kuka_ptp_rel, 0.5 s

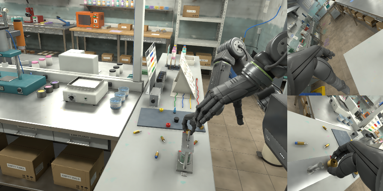R joints 140 14 -137 120 99 -74 142, 450 -135 142, 0 0 -100, 54 -84 0, 20, tips 13 23 104, 20 56 105, 5 55 105, -8 35 47, -18 35 43. L joints 165 46 -133 84 117 -80 26, 486 301 455, 0 0 -100, -100 0 0, 81, tips 13 10 103, 18 -89 104, 3 -90 105, -11 -90 102, -24 -88 86. Torso joints 683. Base. Camera 665 771 719, 0 -91 -41, -100 -3 5

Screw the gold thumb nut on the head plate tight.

R: PTP_REL {A1 -3.35, A2 24.30, A3 3.28, A4 12.12, A5 -28.68, A6 14.76, A7 -41.68}
R: GRIP(25.2)
R: SET_thumb({thumb_x 0.1, thumb_y -4.2, thumb_z 0.7})
R: SET_index({index_x 0.0, index_y 2.5, index_z 0.4})
R: SET_middle({middle_x 0.0, middle_y 3.8, middle_z 0.5})
L: PTP_REL {A1 -0.15, A2 -0.01, A3 -0.04, A4 -0.01, A5 -0.03, A6 0.13, A7 -0.01}
